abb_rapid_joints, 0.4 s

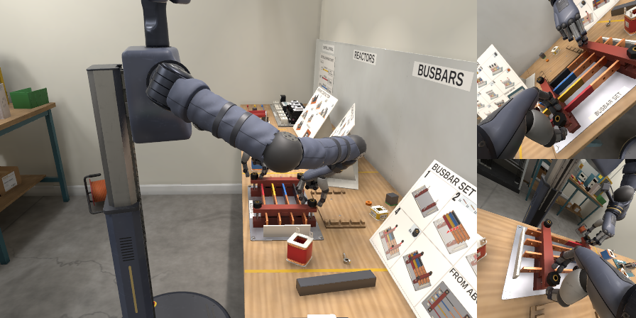R joints 60 42 -72 74 105 -92 -109, 483 -231 941, 0 1 -100, -73 68 1, 36, tips 15 21 124, 24 73 126, 6 72 125, -10 41 66, -21 39 59. L joints 32 32 -73 129 9 -84 58, 366 25 943, 0 -1 -100, -92 39 0, 36, tips 15 -22 125, 24 -73 125, 7 -73 126, -10 -40 66, -21 -39 59. Torso joints 820. Base. Camera 22 -1133 1464, 22 91 -36, 97 -24 -1
T_ROB_R: MoveAbsJ [59.5,41.7,-72.5,73.6,105.2,-92.0,-109.2], vmax, fine, tool0;
T_ROB_R: g_MoveTo 36.0;
T_ROB_R: Set_thumb [14.9,21.3,124.3];
T_ROB_R: Set_index [23.7,72.7,125.9];
T_ROB_R: Set_middle [6.3,71.9,125.2];
T_ROB_R: Set_ring [-9.9,40.7,66.5];
T_ROB_R: Set_little [-21.4,39.2,59.4];
T_ROB_L: MoveAbsJ [31.5,31.6,-73.0,129.2,9.0,-84.3,58.3], vmax, fine, tool0;
T_ROB_L: g_MoveTo 35.9;
T_ROB_L: Set_thumb [15.2,-21.7,124.7];
T_ROB_L: Set_index [23.7,-72.6,125.2];
T_ROB_L: Set_middle [6.6,-72.7,125.7];
T_ROB_L: Set_ring [-9.6,-40.2,66.2];
T_ROB_L: Set_little [-21.1,-39.2,59.2];
Set_torso [820.0];
Set_base [0.0,0.0,0.0];

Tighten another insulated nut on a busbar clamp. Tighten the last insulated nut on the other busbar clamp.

T_ROB_R: MoveAbsJ [65.8,33.2,-81.3,69.3,97.2,-106.4,-137.2], vmax, fine, tool0;
T_ROB_R: g_MoveTo 36.3;
T_ROB_R: Set_thumb [14.8,21.6,124.4];
T_ROB_R: Set_index [23.5,73.3,125.1];
T_ROB_R: Set_middle [6.3,71.1,125.2];
T_ROB_R: Set_little [-20.8,39.3,58.9];
T_ROB_L: MoveAbsJ [27.3,23.7,-71.9,127.5,-1.6,-100.0,70.4], vmax, fine, tool0;
T_ROB_L: g_MoveTo 35.5;
T_ROB_L: Set_thumb [15.1,-21.8,124.7];
T_ROB_L: Set_index [23.9,-72.8,125.4];
T_ROB_L: Set_middle [6.6,-72.8,125.6];
T_ROB_L: Set_ring [-9.6,-40.2,65.8];
T_ROB_L: Set_little [-21.7,-39.5,58.9];
